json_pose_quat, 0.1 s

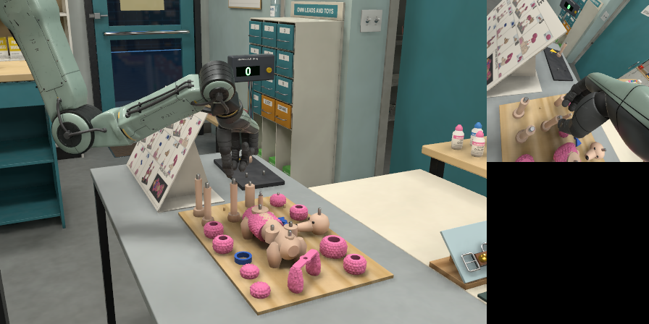R 532 -103 930, 0 1 -100, 66 76 1, 29, tips 20 32 148, 31 80 150, 8 81 150, -14 48 80. Camera 206 -1209 1327, 29 90 -32, 95 -30 0
{"arm": {"position": [0.532, -0.103, 0.930], "rotation": [0.000, 0.350, 0.937, 0.003], "gripper": 0.029, "thumb": [0.020, 0.032, 0.148], "index": [0.031, 0.080, 0.150], "middle": [0.008, 0.081, 0.150], "ring": [-0.014, 0.048, 0.080]}}

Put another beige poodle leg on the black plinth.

{"arm": {"position": [0.532, -0.103, 0.924], "thumb": [0.020, 0.031, 0.149], "index": [0.030, 0.081, 0.150], "ring": [-0.013, 0.048, 0.080]}}
